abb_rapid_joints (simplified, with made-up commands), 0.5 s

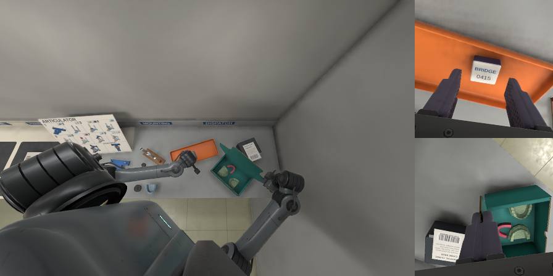R joints 2 -11 4 99 -29 -101 -65, 436 -157 185, 0 10 -100, -100 1 0, 2. L joints -20 24 -34 103 33 -76 76, 265 259 58, 10 25 -96, -93 38 0, 60. Torso joints 666. Base. Camera 201 37 952, 26 23 -94, 67 -74 0
T_ROB_R: MoveAbsJ [2.0,-11.0,4.4,98.6,-28.6,-101.5,-65.1], v10, fine, tool0;
T_ROB_R: g_MoveTo 1.9;
T_ROB_L: MoveAbsJ [-20.0,24.2,-33.6,103.4,32.7,-75.9,76.0], v10, fine, tool0;
T_ROB_L: g_MoveTo 59.8;
Set_torso [666.0];
Set_base [0.0,0.0,0.0];

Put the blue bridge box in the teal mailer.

T_ROB_R: MoveAbsJ [2.0,-11.3,4.7,98.6,-28.6,-101.5,-65.4], v10, fine, tool0;
T_ROB_R: g_MoveTo 3.3;
T_ROB_L: MoveAbsJ [-20.2,19.3,-28.5,95.6,27.9,-69.6,75.1], v80, fine, tool0;
T_ROB_L: g_MoveTo 53.8;
